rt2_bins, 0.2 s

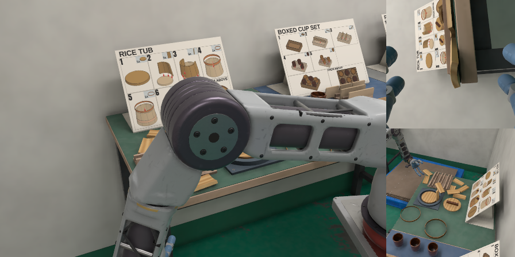R 793 -123 9, -26 -97 1, 7 -3 -100, 108, tips 18 -63 147, 18 62 146, -18 62 146, -18 -63 147. Camera 723 543 562, -1 -90 -44, -100 4 -5

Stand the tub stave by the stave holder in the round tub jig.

0 127 122 127 128 128 128 65 128 134 128 128 123 128 128 122 128 128 134 128
